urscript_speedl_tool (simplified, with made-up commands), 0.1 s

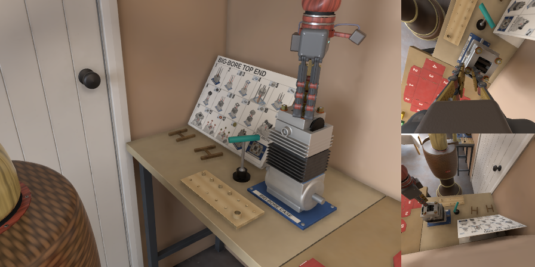R 239 278 706, 0 100 0, 42 0 91, 18. Base. Camera 562, 0 44 90, 100 0 0

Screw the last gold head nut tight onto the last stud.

speedl(in_tool([0.003, 0.002, 0.006, 0.00, 0.00, -0.20]), a=5)
rq_move(241)
set_base([0.000, 0.000, 0.00])
